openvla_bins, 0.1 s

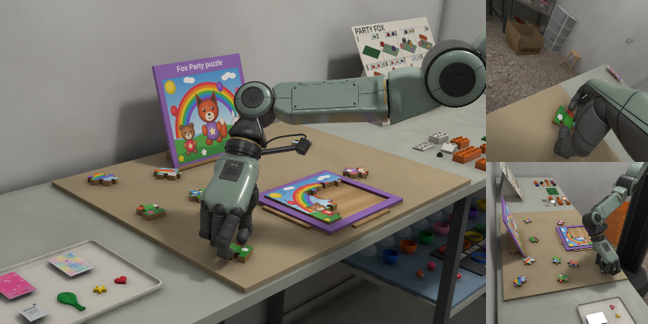R -16 155 1214, -5 94 34, -37 30 -88, 24, tips 22 26 129, 22 86 130, 7 52 90, -13 48 80. Base. Camera 585, 6 -94 -35

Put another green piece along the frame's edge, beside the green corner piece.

128 128 128 128 128 128 42 128 130 128 128 127 128 128 128 128 128 128 128 128 128 128
